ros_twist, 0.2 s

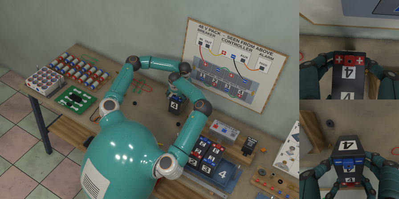R 517 140 137, 28 7 -96, -25 97 -1, 69, tips 0 -45 145, 12 41 147, -12 42 146. L 625 168 136, 28 8 -96, 26 -96 0, 69, tips 0 44 145, 12 -42 147, -12 -42 147. Base. Camera -594 -724 1603, 49 48 -73, 74 -67 5

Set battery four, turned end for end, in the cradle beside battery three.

right_twist: {linear: {x: -0.006, y: 0.000, z: 0.152}, angular: {x: 0.00, y: 0.00, z: 0.00}}
right_gripper: {position: 0.055}
right_thumb: {thumb_x: 0.000, thumb_y: 0.000, thumb_z: 0.000}
right_index: {index_x: 0.000, index_y: 0.000, index_z: 0.000}
right_middle: {middle_x: 0.000, middle_y: 0.000, middle_z: 0.000}
left_twist: {linear: {x: -0.005, y: -0.001, z: 0.157}, angular: {x: 0.00, y: 0.00, z: 0.00}}
left_gripper: {position: 0.054}
left_thumb: {thumb_x: 0.000, thumb_y: 0.000, thumb_z: 0.000}
left_index: {index_x: 0.000, index_y: 0.000, index_z: 0.000}
left_middle: {middle_x: 0.000, middle_y: 0.000, middle_z: 0.000}
cmd_vel: {linear: {x: 0.000, y: 0.000}, angular: {z: 0.00}}
